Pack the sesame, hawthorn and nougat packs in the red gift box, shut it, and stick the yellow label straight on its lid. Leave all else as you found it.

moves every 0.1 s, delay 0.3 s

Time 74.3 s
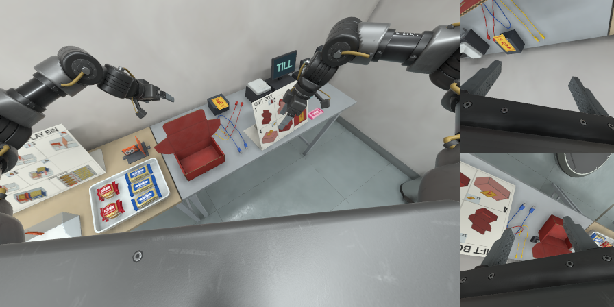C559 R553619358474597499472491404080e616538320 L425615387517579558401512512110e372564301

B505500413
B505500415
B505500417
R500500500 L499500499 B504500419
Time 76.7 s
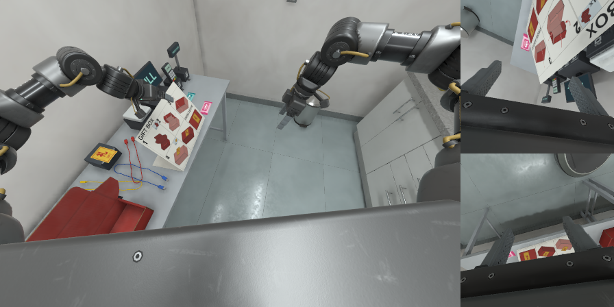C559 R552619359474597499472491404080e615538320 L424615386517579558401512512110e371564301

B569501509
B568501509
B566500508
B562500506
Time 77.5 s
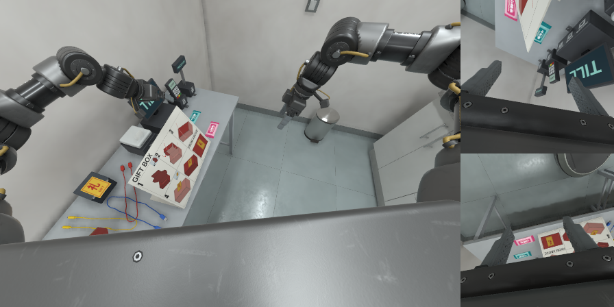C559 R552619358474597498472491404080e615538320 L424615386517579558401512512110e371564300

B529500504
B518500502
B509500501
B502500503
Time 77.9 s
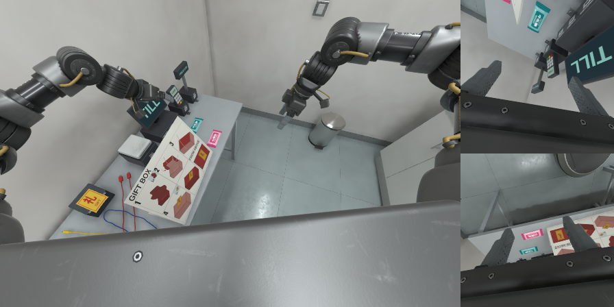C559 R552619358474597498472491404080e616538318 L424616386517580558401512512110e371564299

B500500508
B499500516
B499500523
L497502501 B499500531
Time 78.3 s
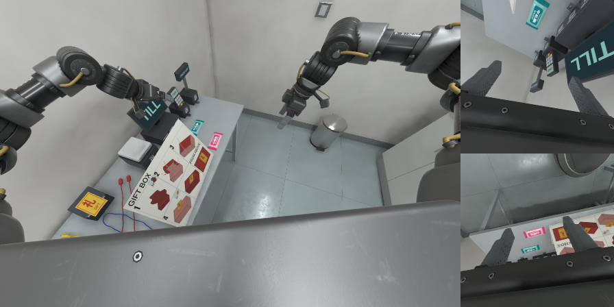C559 R552619359474597498472491404080e615538320 L424615386517579558401512512110e371564301

R498500501 B500500537
L498500499500499500500 B500500544
R498499499 B499500550
B499500557
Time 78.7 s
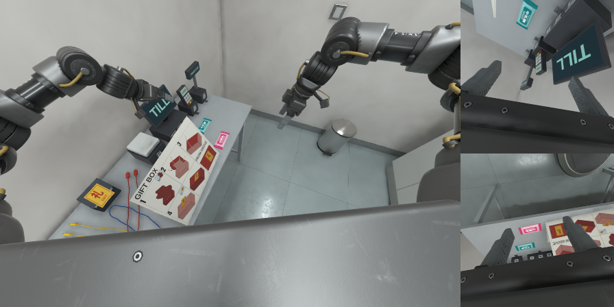C559 R552619359474597499472491404080e615538320 L424615386517579558401512512110e371564300

L499499499 B499500562
B499500567
B499500572
L499500499 B499500576
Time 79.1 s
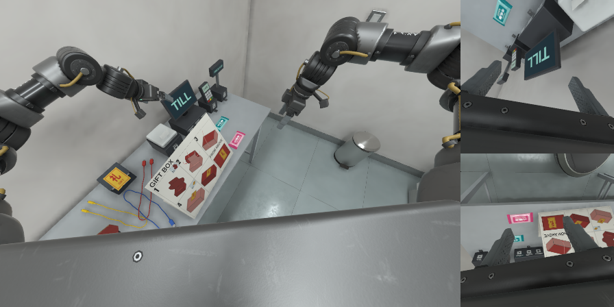C559 R552619359474597499472491404080e615538321 L424615386516579559401512511110e371564301

B499500580
B499500583
B499500585
R499500500 B499500587
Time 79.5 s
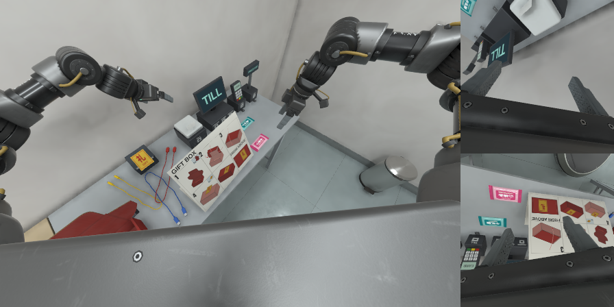C559 R552619359474597498472491404080e615538320 L424615386516579558401512511110e371564301

L499500499 B499500589
B499500590
B498500591
B498500589
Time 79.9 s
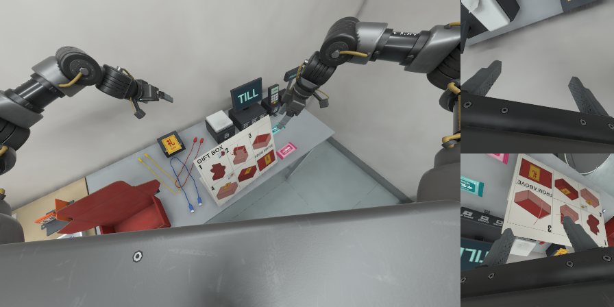C559 R552619359474597498472491404080e615538320 L424615386516579558401512511110e371564301

B499500589
B499500588
B499500585
B499500582
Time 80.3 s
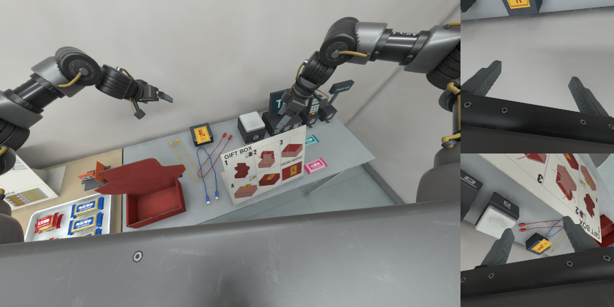C559 R552619359474597499472491404080e615538321 L424615386516579559401512511110e371564301

B499500578
L501499499 B499500575
B499500569
R501499499 B499500565
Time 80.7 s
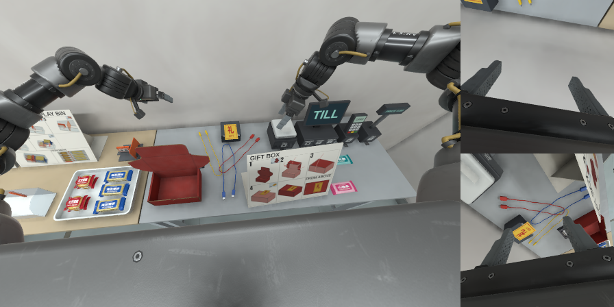C559 R552619359474597498472491404080e615538320 L424615386516579558401512511110e371564300

B499500559
L501500500 B499500553
R501500499 B500500547
L502500500 B500500541
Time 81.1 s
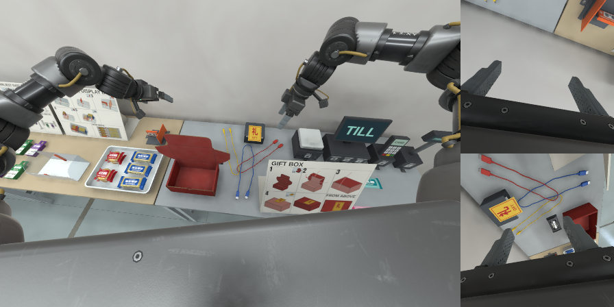C559 R552619359474597499472491404080e617538318 L424615386516579559401512511110e373564303

R502500500 B500500534
R502500500 L502500501 B499500527
B499500520
B500500513
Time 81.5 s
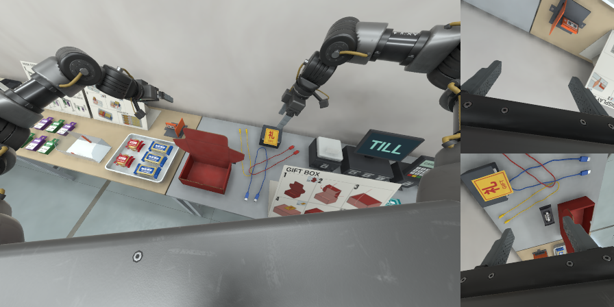C559 R552619359474597499472491404080e615538320 L424615386516579559401512511110e371564301

R502500499 L502499500
hold
hold
hold
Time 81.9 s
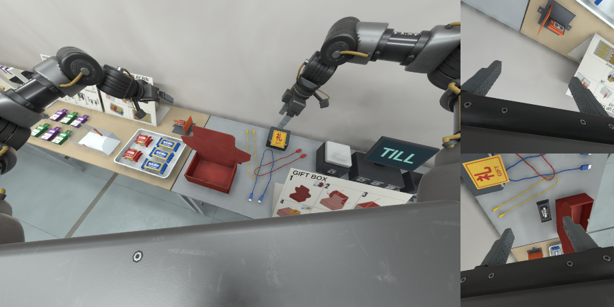C559 R552619359474597499472491404080e615538321 L424615386516579559401512511110e371564301

hold
hold
hold
hold
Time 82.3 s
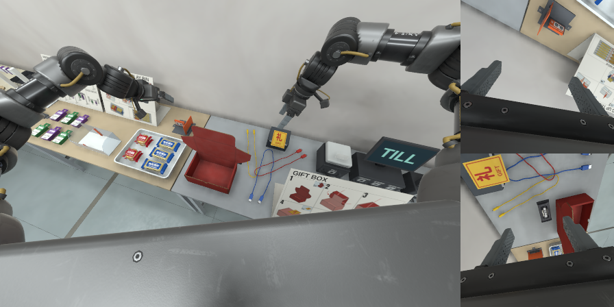C559 R552619359474597499472491404080e615538320 L424615386516579559401512511110e371564301

hold
R496505500500500500496
R491512501
R483523502
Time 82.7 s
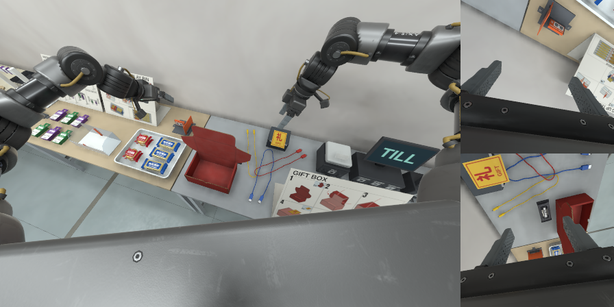C559 R553619359474597499472491404080e615538320 L424615386516579559401512511110e371564301

R477531504
R470542505
R465547507500500501500
R463551509
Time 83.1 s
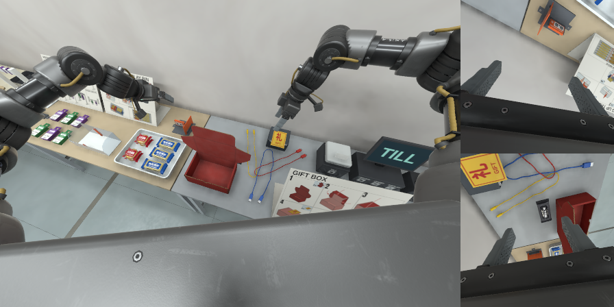C559 R547626359474597498472491404076e611543324 L424615386516579559401512511110e371564301

R463551510e460533516
R463551508e457532514
R462551506e457533510
R462550502501501500500e459535506
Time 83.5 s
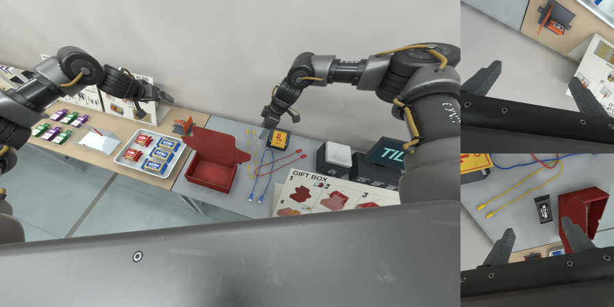C559 R534645363474596498472490404076e598555330 L424615386516579559401512511110e371564301

R462549498e459535503
R465543495
R470537493
R477527494
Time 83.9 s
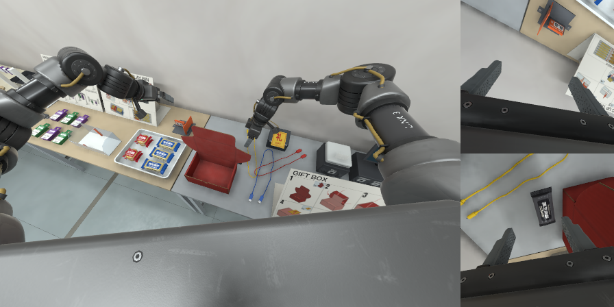C559 R519664364474597498472490405076e582568333 L424615386516579559401512511110e371564301

R484518495
R492508498501500500500
hold
hold
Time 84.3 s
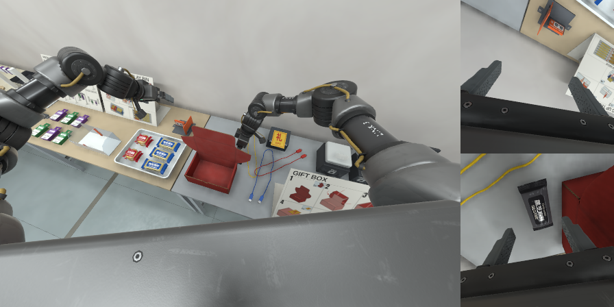C559 R510676362474597498472491405076e571577333 L424616386516579559401512511110e371564301

hold
R499506500
R496514500501500499500
R493526499502500499500
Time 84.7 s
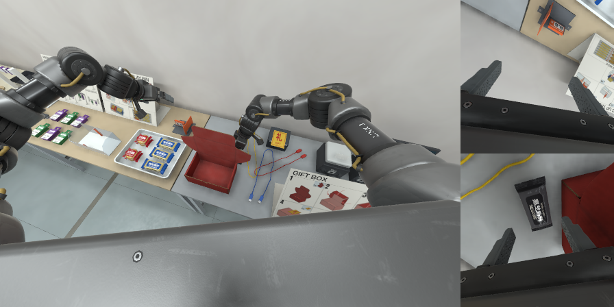C559 R509677362474597499472491404076e570577332 L424616386516579559401512511110e371564301

R490533499
R490537499502500500500
R491534500502500500500
R493528500
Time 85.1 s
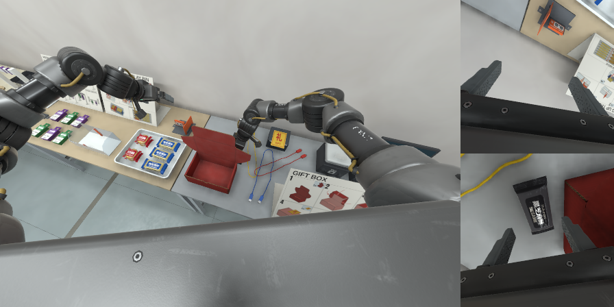C559 R507685362475597500472493404076e566583331 L424616386516579559401512511110e371564301

R494522500
R496515500
R498510500
hold
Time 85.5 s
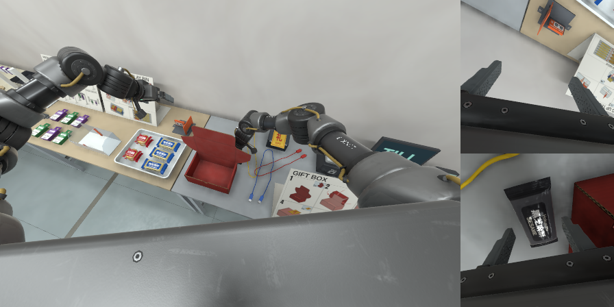C559 R504696362475597501472494404076e558591327 L424616386516579559401512511110e371564301

hold
hold
R500500500500500499474
hold
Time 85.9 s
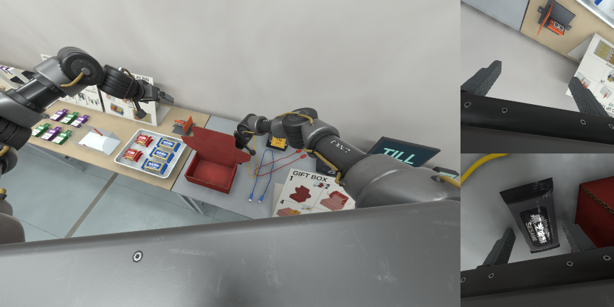C559 R503699362475597502472494404076e556593326 L424616386516579559401512511110e371564301

hold
hold
hold
hold
hold
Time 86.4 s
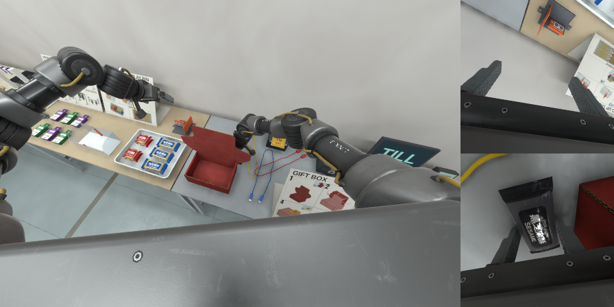C559 R503699362476597502472495404050e555593326 L424616386516579559401512511110e371564301

hold
R500495500
R500490500
R500482502
R501475502e513480510
R501464504e515473513
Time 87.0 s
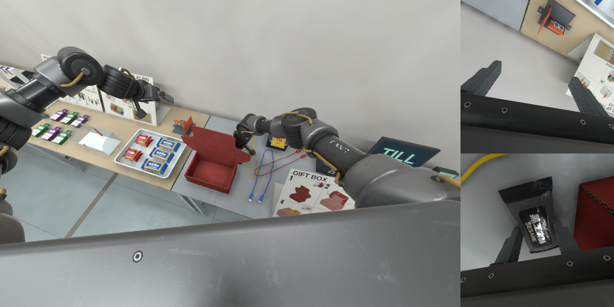C559 R503699362476597502472495404050e555593326 L424616386516579559401512511110e371564301

R501455505e518468513
R499448506500500500500e517464512
R499443507501500500500e516462512
R499441506e514460510
